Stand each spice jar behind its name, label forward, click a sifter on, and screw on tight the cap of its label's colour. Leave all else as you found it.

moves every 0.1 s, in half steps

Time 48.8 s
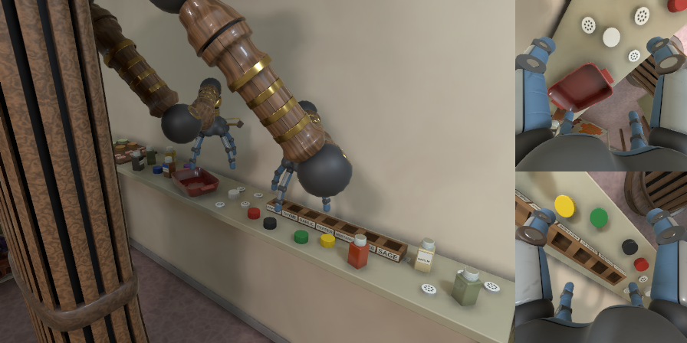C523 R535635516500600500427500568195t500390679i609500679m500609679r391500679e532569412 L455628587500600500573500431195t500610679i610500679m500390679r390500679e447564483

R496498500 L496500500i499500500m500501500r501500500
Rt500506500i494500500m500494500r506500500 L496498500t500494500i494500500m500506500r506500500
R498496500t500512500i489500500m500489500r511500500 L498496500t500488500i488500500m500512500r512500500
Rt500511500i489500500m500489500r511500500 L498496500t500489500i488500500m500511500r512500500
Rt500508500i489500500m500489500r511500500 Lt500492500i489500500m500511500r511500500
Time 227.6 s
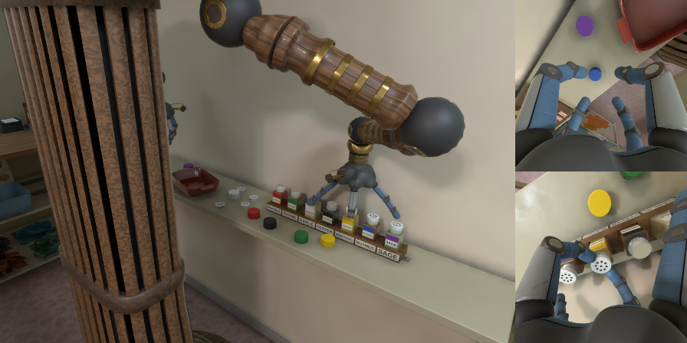C523 R579645507500600501530499595032t500475662i639500664m501526662r362500663e579545406 L388626643500600500577500436075t500547679i547500679m500453679r453500679e314563569

R498488498i492500506r508500506
R498486498i492500505r508500505
Ri492500505r508500505
Ri493500504r508500505
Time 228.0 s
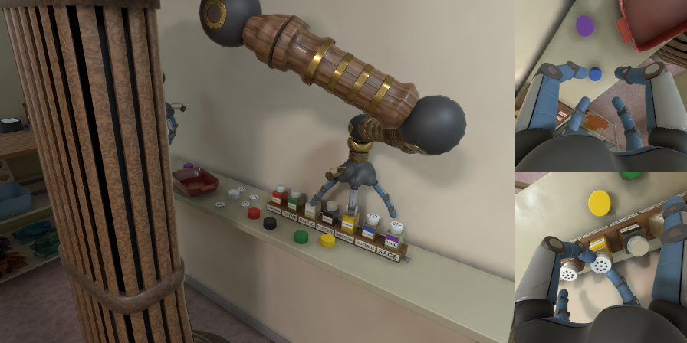C523 R578643507500600501530499595032t500475662i628500671m501526662r371500670e579544406 L388626643500600500577500436075t500547679i547500679m500453679r453500679e314563569

Ri492500504r508500505
Ri493500504r508500504
Ri493500503m499486492r508500504
Ri494500503r507500503
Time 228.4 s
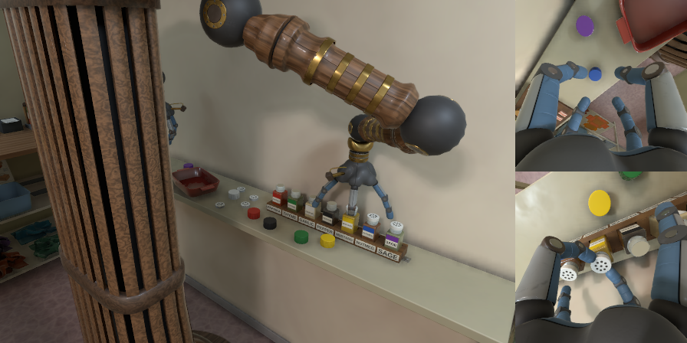C523 R578643507500600501530499595032t500475662i619500675m500526662r381500675e579544406 L388626643500600500577500436075t500547679i547500679m500453679r453500679e314563569

hold
hold
R498502498
R498506498
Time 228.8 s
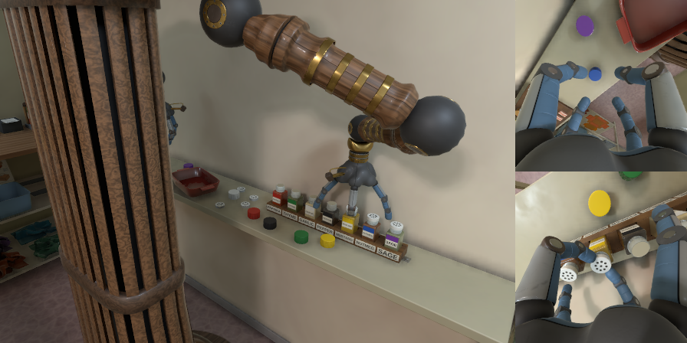C523 R578644507500600501530499595031t500474662i617500677m500526662r384500676e579544406 L388626643500600500577500436075t500547679i547500679m500453679r453500679e314563569

R500508498
R500506498
R498502500
R498500500
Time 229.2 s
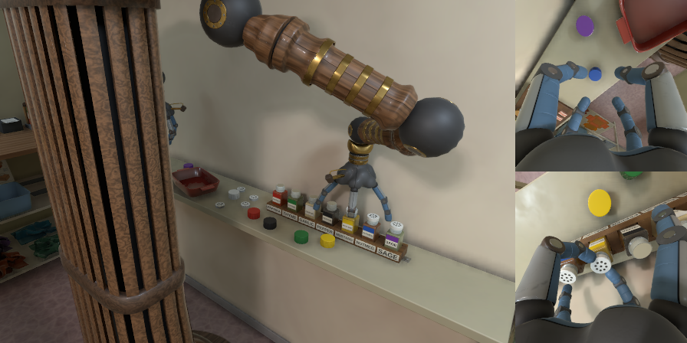C523 R578645507500600501530499595031t500475662i617500677m500525662r384500676e579545406 L388626643500600500577500436075t500547679i547500679m500453679r453500679e314563569

hold
hold
hold
hold
R498498498t500505497i499500500m501493496
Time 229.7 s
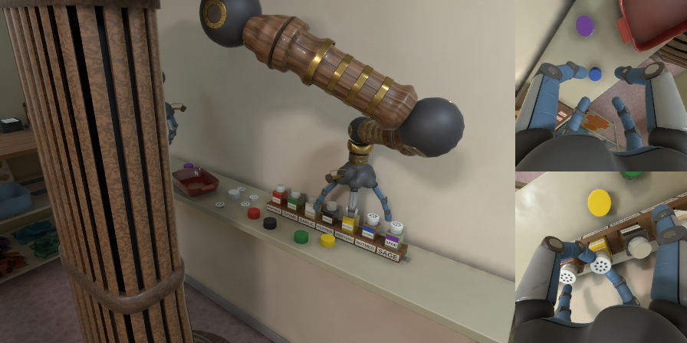C523 R579645507500600501530499595031t500475662i617500677m499525662r384500676e579545407 L388626643500600500577500436075t500547679i547500679m500453679r453500679e314563569

R498496498t500500501i500501500m500499500
R498494498t500499500i501500500m500501500
R498492498t500498499i501500500m500501499
R494486501t500498499m500501499
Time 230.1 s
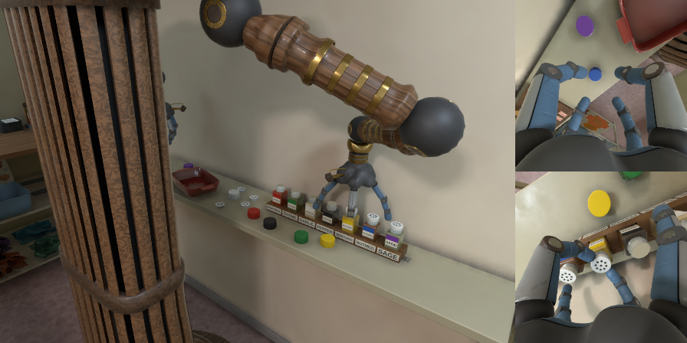C523 R578644507500600501530499595035t500473663i617500677m500528663r384500676e579545406 L388626643500600500577500436075t500547679i547500679m500453679r453500679e314563569

R483480506t500497499i501500499m500502499r498500499
R458478515500498500500t500495500i513500493m500506500r487500494
R432478528500496500500i517500490r483500491e510506535
R412486540498494500500t500497501i517500490m500504501r480500488
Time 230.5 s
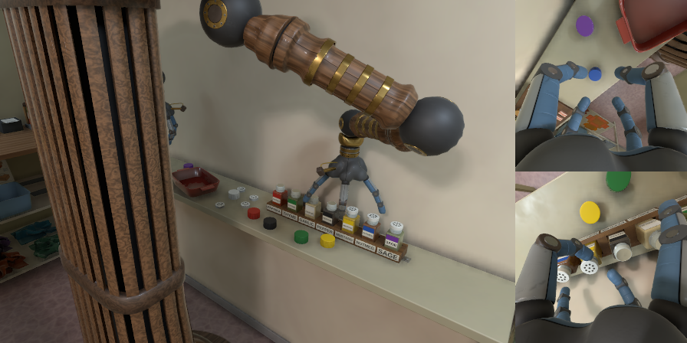C523 R569640511500600501529499596045t500468662i628500671m500532662r373500671e580545410 L388626643500600500577500436075t500547679i547500679m500453679r453500679e314563569

R400496546498494500500i515500489r485500489
R391500549500494500500i512500491r488500491
R391498549502494500500i505500496r493500494
R391498547500494500500i505500496r496500496
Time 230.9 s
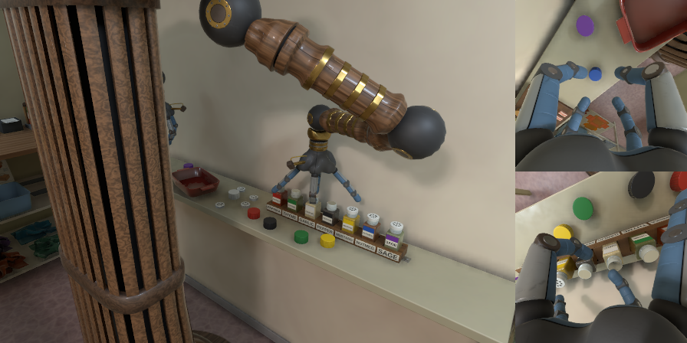C523 R546639522500600500524499597047t500467663i641500662m500533663r356500659e580553424 L388626643500600500577500436075t500547679i547500679m500453679r453500679e314563569

R392500545500494500500i504500496r498500498e489540587
R391500547502494502500e483540589
R391500547502494502500i503500497e475542592
R393500547500494500500i503500497
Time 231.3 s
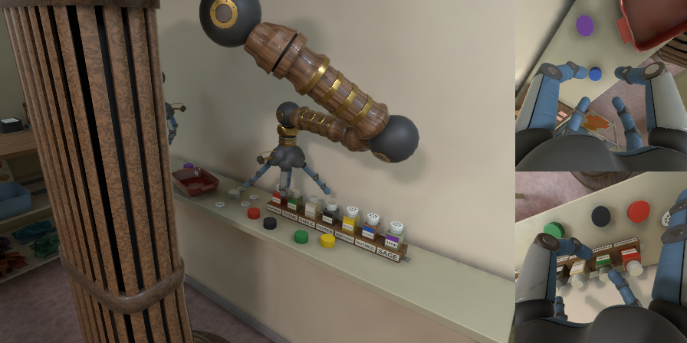C523 R522639533500600500520500598047t500466663i642500661m500533663r354500657e576563444 L388626643500600500577500436075t500547679i547500679m500453679r453500679e314563569

R393498547500494500500
R391498547502494500500
R394500545502494500500i503500497
R394500545e446532594
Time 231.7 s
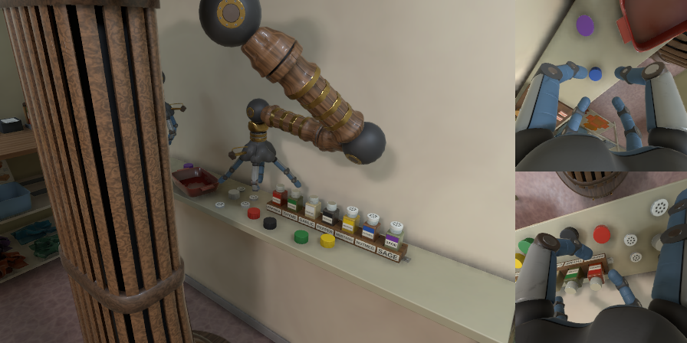C523 R498639545501600500516500599047t500466663i641500662m500533663r354500657e566572466 L388626643500600500577500436075t500547679i547500679m500453679r453500679e314563569

R394502545502494502500i503500497e440526593
R393520547502494502500i503500497e433528584
R398540546502494500500i506500494e426528575
R409560539e428528560
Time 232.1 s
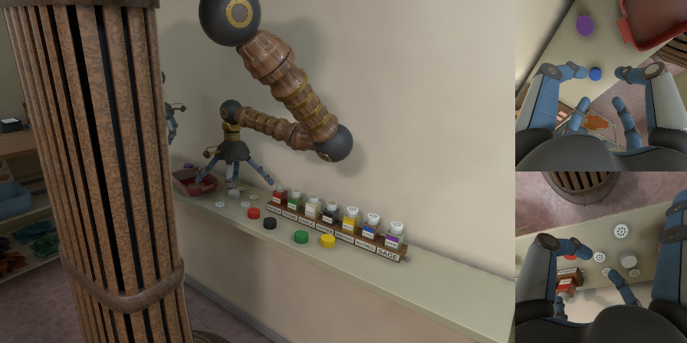C523 R474644556501600499512501599047t500466663i639500664m500533663r354500657e551578486 L388626643500600500577500436075t500547679i547500679m500453679r453500679e314563569

R424570531504496502500e438524543
R453554518
R481530510504498500500
R496512503
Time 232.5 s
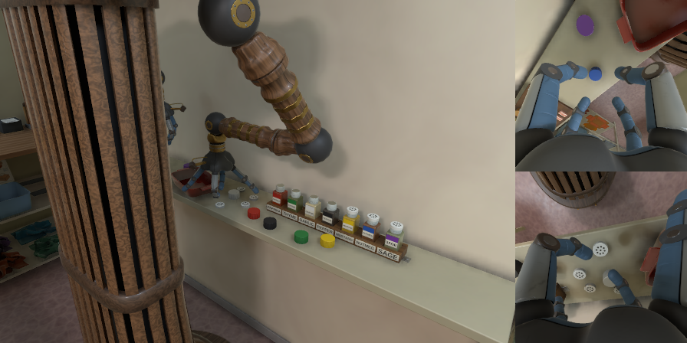C523 R462656561501600500510500600047t500466663i640500663m500533663r354500657e541582493 L388626643500600500577500436075t500547679i547500679m500453679r453500679e314563569

hold
hold
hold
hold
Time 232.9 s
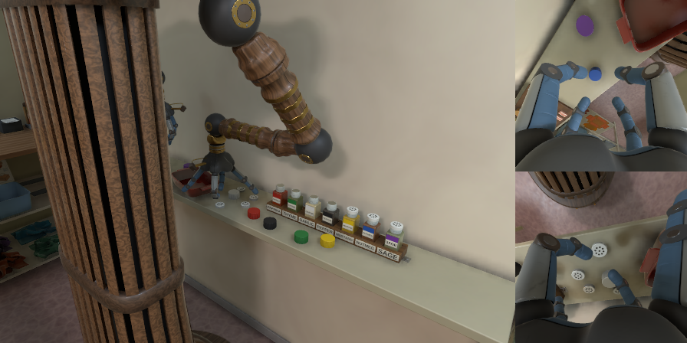C523 R462656561500600500509500600047t500466663i640500663m500533663r354500657e541582493 L388626643500600500577500436075t500547679i547500679m500453679r453500679e314563569

hold
R502500496
hold
hold
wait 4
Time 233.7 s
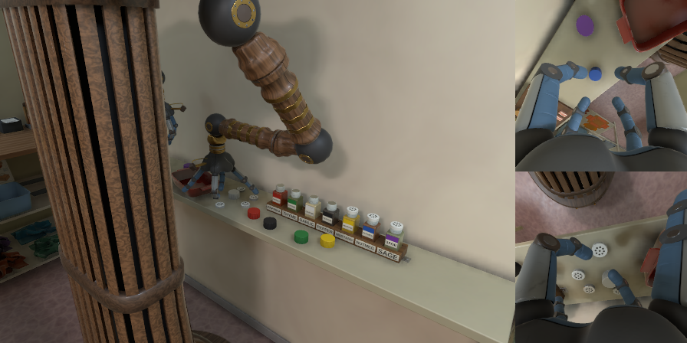C523 R462656561500600501509499600047t500466663i640500663m500533663r354500657e541582492 L388626643500600500577500436075t500547679i547500679m500453679r453500679e314563569

R500506496
R503516494
R503530494
R503538494
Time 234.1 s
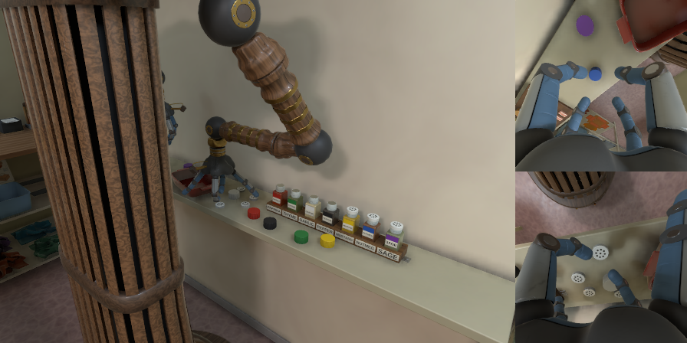C523 R463660561500600500509500600047t500466663i640500663m500533663r354500657e540583491 L388626643500600500577500436075t500547679i547500679m500453679r453500679e314563569

R502540496
R500540498
R499532496
R500520496
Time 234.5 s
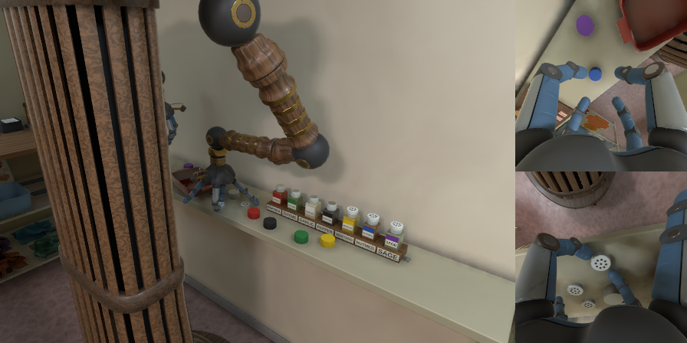C523 R462669561500600500509500600047t500466663i640500663m500533663r354500657e538586490 L388626643500600500577500436075t500547679i547500679m500453679r453500679e314563569

R502508498
hold
hold
R500500498t500505501m500495501
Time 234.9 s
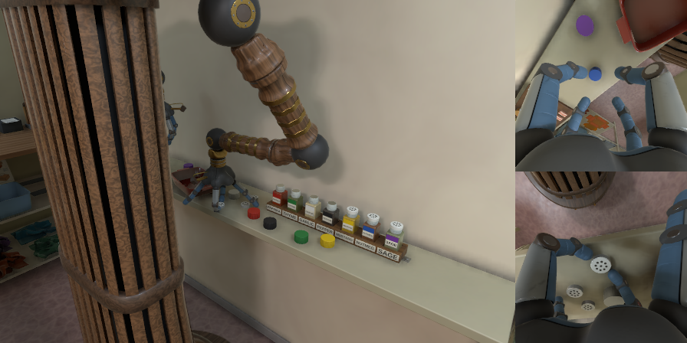C523 R463670561500600500509500600046t500467662i640500663m500533662r354500657e538586489 L388626643500600500577500436075t500547679i547500679m500453679r453500679e314563569

R500498498t500510501m500489501
Rt500510500m500488500
Rt500505500m500495500
Rt500501498i505500495m500498497r501500501
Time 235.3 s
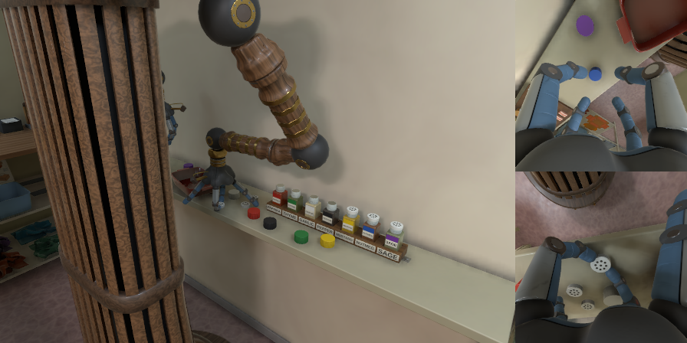C523 R462669561500600501509499600033t500474664i640500663m500526664r354500657e538586489 L388626643500600500577500436075t500547679i547500679m500453679r453500679e314563569

Rt500503496i502500498m500495495r505500504
Ri497500502m500494495r508500506
Rt500504498i494500504r508500506
Ri495500504m500494497r508500506
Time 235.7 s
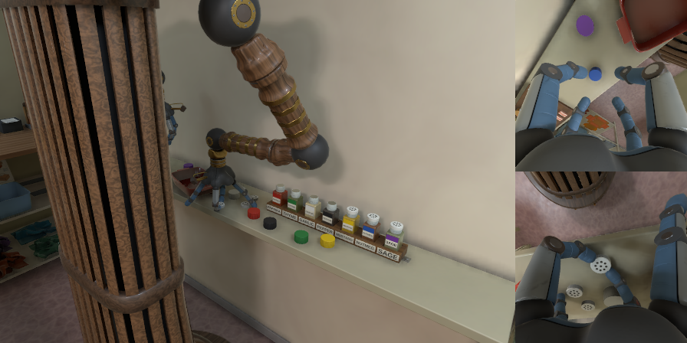C523 R463670561500600500509500600033t500474662i631500670m500526662r362500663e538586489 L388626643500600500577500436075t500547679i547500679m500453679r453500679e314563569

Ri498500501r508500505
R500496498r508500505e503494506
R500490498i499500500r508500505
R500478496i495500503r507500505
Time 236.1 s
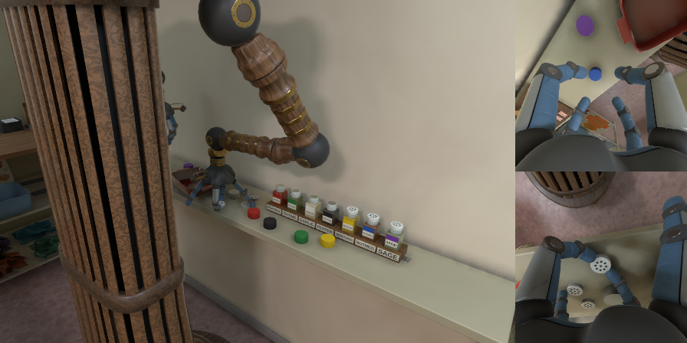C523 R463668561501600501509499600033t500474663i629500670m500526662r370500668e538585490 L388626643500600500577500436075t500547679i547500679m500453679r453500679e314563569

R502450496i493500504r506500504
R506424497i493500504r506500504
R521412493r507500504e532476506
R542408487i496500502r507500504e544470499
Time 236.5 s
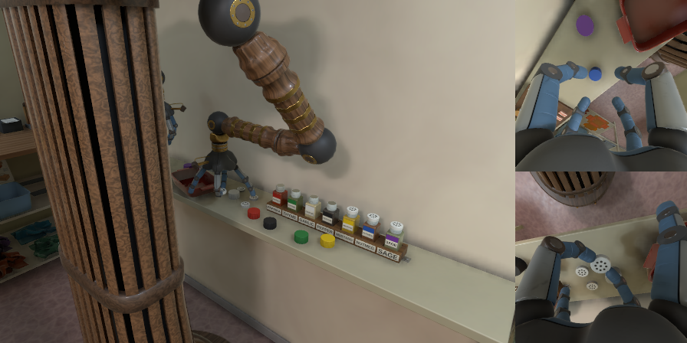C523 R466651560500600501509499600033t500474663i622500675m500526662r377500673e543582490 L388626643500600500577500436075t500547679i547500679m500453679r453500679e314563569

R569410480r507500504e557468481
R590418475i497500501r506500503e567466466
R602444472e568466452
R608470471i497500501e564468441
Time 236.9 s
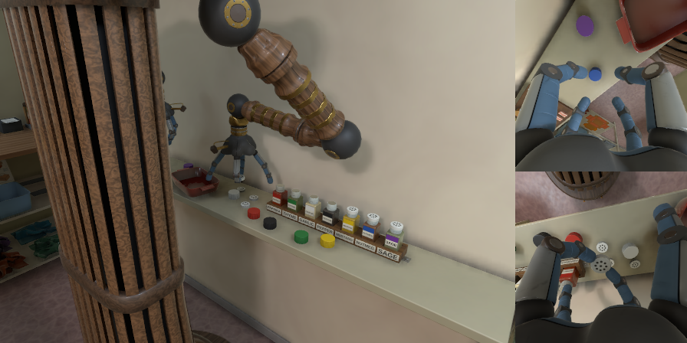C523 R486637555500600501509499600033t500474663i618500676m500526662r384500677e557575482 L388626643500600500577500436075t500547679i547500679m500453679r453500679e314563569

R610486471e558468435
R608496471e553468434
R608500471e549468433
R608502471e543468433
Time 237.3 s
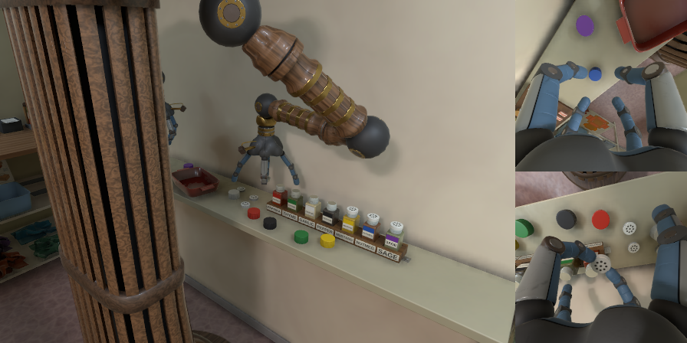C523 R510636549500600501509499600033t500474663i617500677m500526662r384500677e570568465 L388626643500600500577500436075t500547679i547500679m500453679r453500679e314563569

R606504471e538468434
R602508472e532468439
R590510477
R571508481
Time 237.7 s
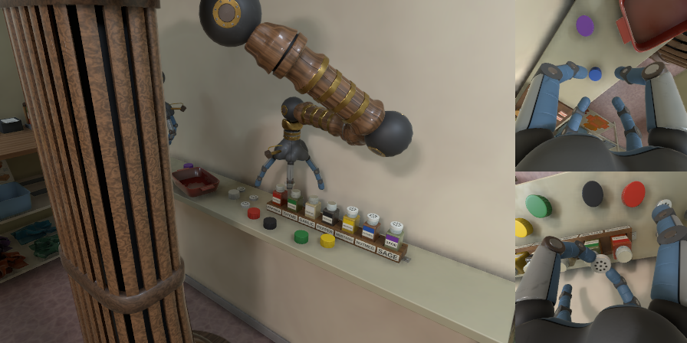C523 R531638544500600501509499600033t500474663i617500677m500526662r384500677e577561451 L388626643500600500577500436075t500547679i547500679m500453679r453500679e314563569

R544506487
R521502493
R507500495
hold
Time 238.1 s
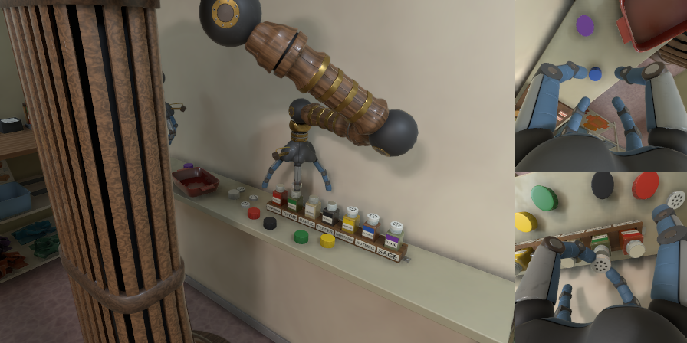C523 R536639542500600500509500600033t500474663i617500677m500526662r384500677e578560447 L388626643500600500577500436075t500547679i547500679m500453679r453500679e314563569

hold
hold
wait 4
R500502498
R500508498t500504497i499500501m500495498
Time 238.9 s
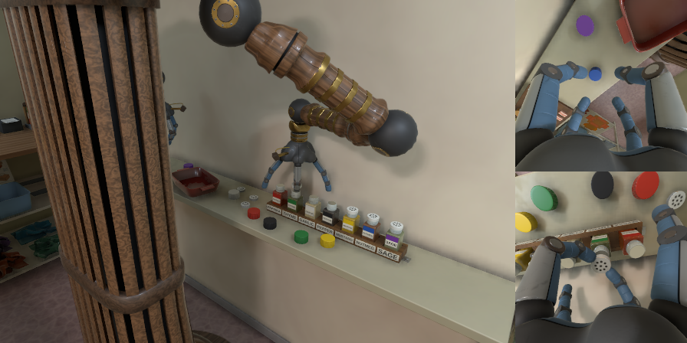C523 R536639543500600500509500600033t500474663i617500677m500526662r384500677e578560447 L388626643500600500577500436075t500547679i547500679m500453679r453500679e314563569

R498512498
R498516498
R499518496
R500516496
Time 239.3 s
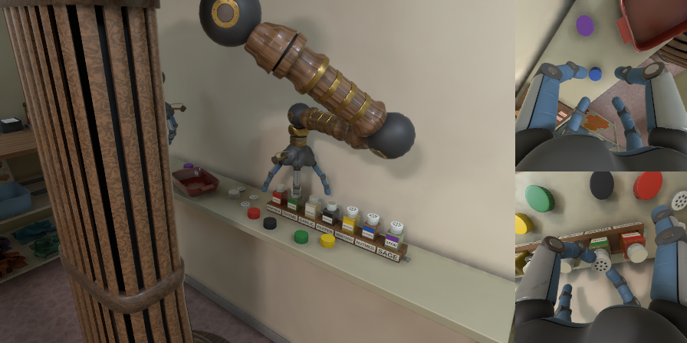C523 R535643543500600500509500600033t500475662i616500677m500527663r384500677e577561447 L388626643500600500577500436075t500547679i547500679m500453679r453500679e314563569

R502512496
R500508496
R500504498
hold
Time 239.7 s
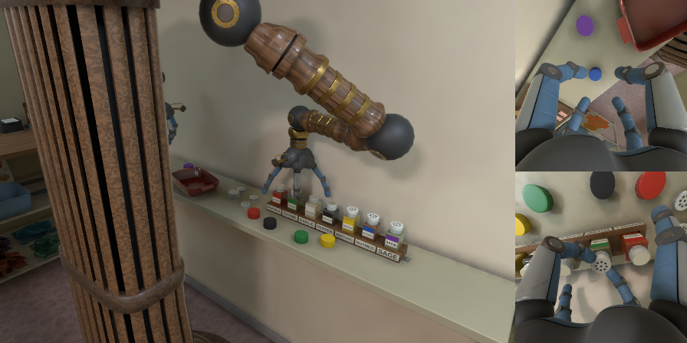C523 R536645543500600500509500600033t500475662i616500677m500527663r384500677e576562447 L388626643500600500577500436075t500547679i547500679m500453679r453500679e314563569

hold
hold
R500500496t500502499m500497498
Rt500500499m500499500
R500496498t500499500m500501500
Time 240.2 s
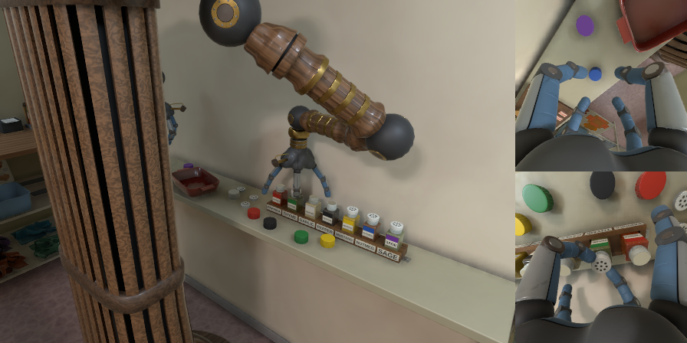C523 R536645542500600500509499600034t500474662i616500677m500527663r384500677e576562447 L388626643500600500577500436075t500547679i547500679m500453679r453500679e314563569

R500488498t500498500m500502500
R500482498t500498500m500502500
R500480498
R500486496i505500497r495500497
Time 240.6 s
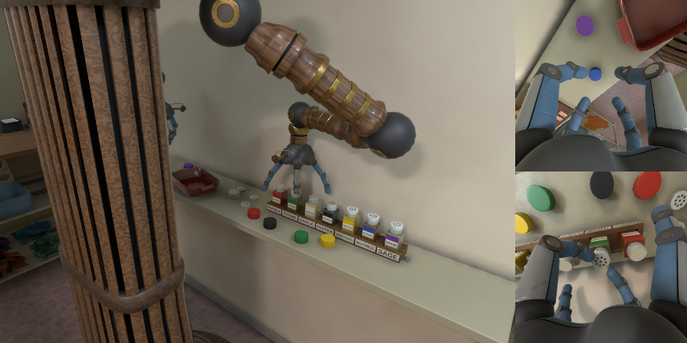C523 R536641543500600501509499600038t500472662i616500677m500529663r384500677e577561447 L388626643500600500577500436075t500547679i547500679m500453679r453500679e314563569

Rt500499500i516500491r484500492
Rt500499501i517500490r483500490
R500500498i516500490r481500488
Rt500502501i517500487m500496500r483500487
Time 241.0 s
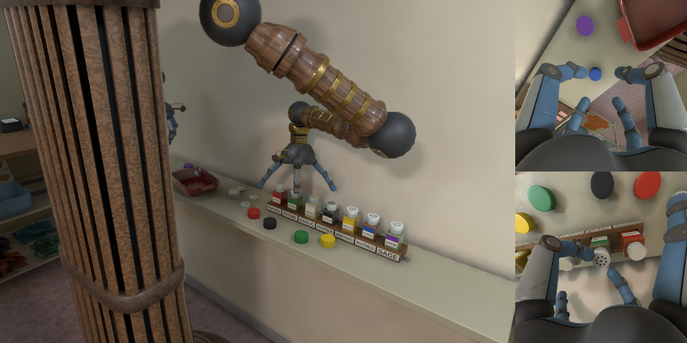C523 R536641543500600500509500600039t500471663i635500666m500529663r363500664e577561447 L388626643500600500577500436075t500547679i547500679m500453679r453500679e314563569

R500500498t500505500m500494499r488500491
R500502498t500505500m500494499
Rt500505500m500494500
R500500496t500505500m500495500
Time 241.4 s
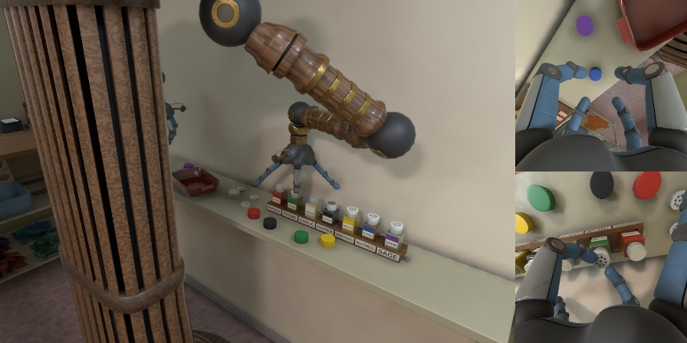C523 R536641543500600500509500600026t500477663i645500658m500522663r354500657e577561447 L388626643500600500577500436075t500547679i547500679m500453679r453500679e314563569

R500500496t500505500m500495500
Rt500505500m500495500
Rt500505500m500495500
Rt500505500m500495500
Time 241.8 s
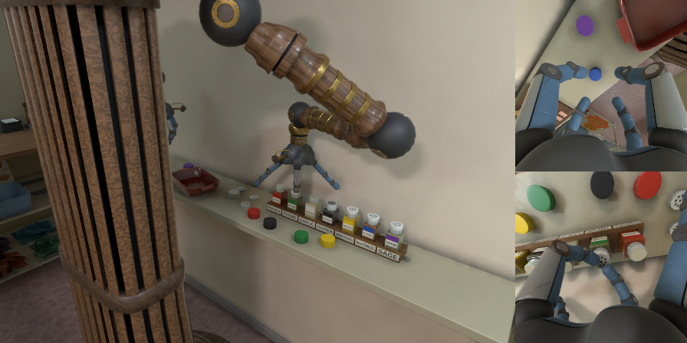C523 R536641543500600500509499600013t500484663i645500658m500516663r354500657e577561447 L388626643500600500577500436075t500547679i547500679m500453679r453500679e314563569

R500500498t500505500m500494500
R500502498t500505500m500494500
R500506496t500505500m500494500
R500510496t500505500m500494499
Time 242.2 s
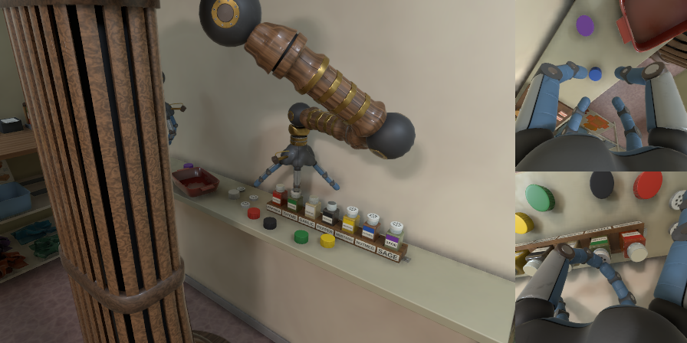C523 R536642543500600501509499600000t500491663i645500658m500509663r354500657e577561447 L388626643500600500577500436075t500547679i547500679m500453679r453500679e314563569

R500518496t500503500m500498500
R500530496t500507494i497500503m500488490r502500502e498504504
R500536496t500514487i494500505m500477479r506500505
R500536496t500519483i492500506m500470470r509500508
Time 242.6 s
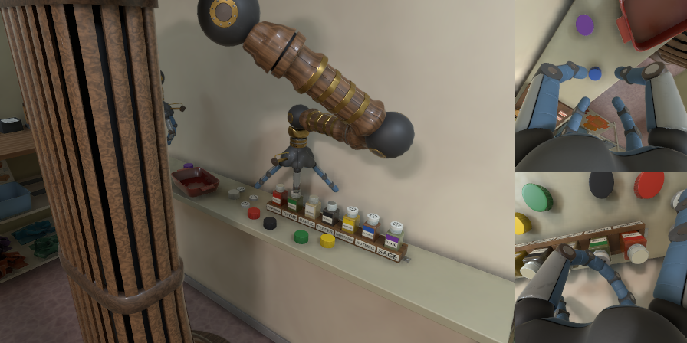C523 R536644543501600501509499600000t500494657i641500661m500507657r358500661e577561447 L387626643500600500577500436075t500547679i547500679m500453679r453500679e314562569

R501534494t500518486i492500506m500471474r508500507
R501532494i492500506r508500506
Ri492500505r508500506
Ri492500505m500471475
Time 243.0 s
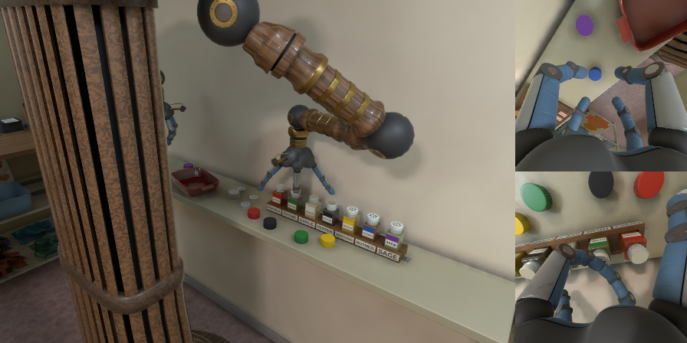C523 R536644543500600502509498600000t500494657i631500668m500507657r370500670e577561447 L388626643500600500577500436075t500547679i547500679m500453679r453500679e314563569

R501530494t500517488i494500504m500472476
R501518494t500508494i501500500m500482486r496500497
R501504494t500490502i511500493m500505499r495500496
R501494494t500480505i515500489m500522505r487500490
